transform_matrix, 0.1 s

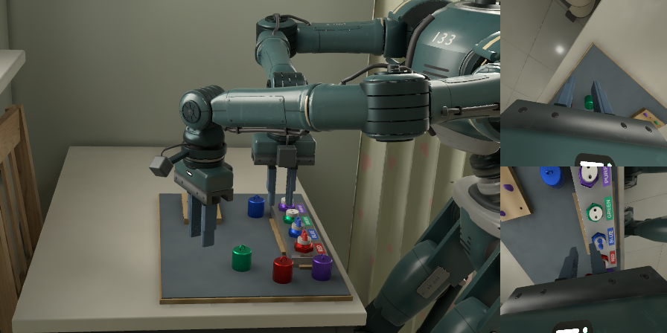R 381 20 101, 0 -1 -100, -100 1 0, 22. L 541 210 116, 0 0 -100, 41 -91 0, 31. Base. Camera 625 1305 622, -13 -93 -33, -99 12 5
right matrix: -0.006 -1.000 -0.004 0.381 -1.000 0.006 -0.009 0.020 0.009 0.004 -1.000 0.101; gripper: 0.022
left matrix: 0.911 0.412 0.001 0.541 0.412 -0.911 0.000 0.210 0.001 0.000 -1.000 0.116; gripper: 0.031
base: 0.000 0.000 0.000

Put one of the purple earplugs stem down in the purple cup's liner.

right matrix: -0.006 -1.000 -0.005 0.427 -1.000 0.006 -0.009 -0.007 0.009 0.004 -1.000 0.101
